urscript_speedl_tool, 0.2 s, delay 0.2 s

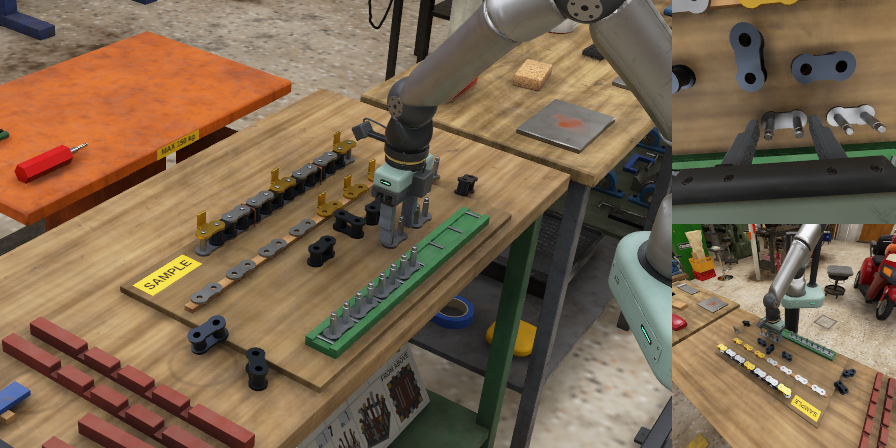R 165 849 1406, 0 100 0, 55 0 84, 58. Camera 887, 4 52 85, 100 -8 0

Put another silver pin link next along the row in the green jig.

speedl(in_tool([0.001, -0.002, 0.001, 0.00, 0.00, 0.00]), a=5)
rq_move(214)
